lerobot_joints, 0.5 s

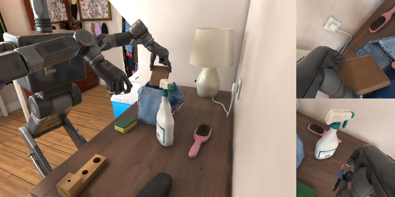R joints 96 23 -81 115 -122 86 -90, 451 33 218, -2 21 -98, 100 9 0, 25, tips 16 20 107, 17 74 108, 6 46 63, -10 43 56, -22 42 51. L joints 107 71 -87 127 63 -97 61, 432 345 241, -7 24 -97, -97 -24 1, 60, tips 16 5 125, 15 -95 125, 6 -45 63, -10 -43 56, -22 -42 51. Torso joints 238. Base. Camera 925 -401 472, -56 72 -40, 79 61 -2
{"right_j1.pos": 95.7, "right_j2.pos": 22.8, "right_j3.pos": -80.6, "right_j4.pos": 115.3, "right_j5.pos": -122.2, "right_j6.pos": 85.9, "right_j7.pos": -89.8, "right_grip.pos": 26, "right_thumb_x.pos": 16.0, "right_thumb_y.pos": 19.7, "right_thumb_z.pos": 106.6, "right_index_x.pos": 16.8, "right_index_y.pos": 73.6, "right_index_z.pos": 107.6, "right_middle_x.pos": 6.4, "right_middle_y.pos": 45.6, "right_middle_z.pos": 62.9, "right_ring_x.pos": -10.3, "right_ring_y.pos": 42.6, "right_ring_z.pos": 55.9, "right_little_x.pos": -21.7, "right_little_y.pos": 42.0, "right_little_z.pos": 50.6, "left_j1.pos": 107.3, "left_j2.pos": 70.7, "left_j3.pos": -86.7, "left_j4.pos": 126.7, "left_j5.pos": 62.7, "left_j6.pos": -96.9, "left_j7.pos": 60.6, "left_grip.pos": 63, "left_thumb_x.pos": 15.6, "left_thumb_y.pos": 4.9, "left_thumb_z.pos": 125.0, "left_index_x.pos": 15.3, "left_index_y.pos": -95.3, "left_index_z.pos": 125.5, "left_middle_x.pos": 6.1, "left_middle_y.pos": -44.9, "left_middle_z.pos": 62.6, "left_ring_x.pos": -10.4, "left_ring_y.pos": -43.1, "left_ring_z.pos": 56.1, "left_little_x.pos": -22.1, "left_little_y.pos": -42.0, "left_little_z.pos": 50.7, "t1.pos": 237.9, "forward.pos": 0.0, "left.pos": 0.0, "turn_left.pos": 0.0}

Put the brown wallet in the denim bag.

{"right_j1.pos": 95.7, "right_j2.pos": 22.8, "right_j3.pos": -80.5, "right_j4.pos": 115.3, "right_j5.pos": -122.1, "right_j6.pos": 85.9, "right_j7.pos": -89.8, "right_grip.pos": 10, "right_thumb_x.pos": 16.3, "right_thumb_y.pos": 23.8, "right_thumb_z.pos": 105.5, "right_index_x.pos": 16.5, "right_index_y.pos": 69.7, "right_index_z.pos": 106.2, "right_middle_x.pos": 6.4, "right_middle_y.pos": 45.6, "right_middle_z.pos": 62.8, "right_ring_x.pos": -10.6, "right_ring_y.pos": 42.1, "right_ring_z.pos": 56.7, "right_little_x.pos": -21.2, "right_little_y.pos": 42.0, "right_little_z.pos": 50.4, "left_j1.pos": 98.3, "left_j2.pos": 64.7, "left_j3.pos": -97.8, "left_j4.pos": 128.6, "left_j5.pos": 46.9, "left_j6.pos": -96.2, "left_j7.pos": 70.0, "left_grip.pos": 47, "left_thumb_x.pos": 15.6, "left_thumb_y.pos": -12.6, "left_thumb_z.pos": 127.3, "left_index_x.pos": 15.8, "left_index_y.pos": -76.0, "left_index_z.pos": 126.8, "left_middle_x.pos": 6.2, "left_middle_y.pos": -44.9, "left_middle_z.pos": 62.5, "left_ring_x.pos": -10.7, "left_ring_y.pos": -42.6, "left_ring_z.pos": 55.8, "left_little_x.pos": -21.7, "left_little_y.pos": -42.0, "left_little_z.pos": 50.6, "t1.pos": 237.8, "forward.pos": 0.1, "left.pos": -0.1, "turn_left.pos": 0.0}
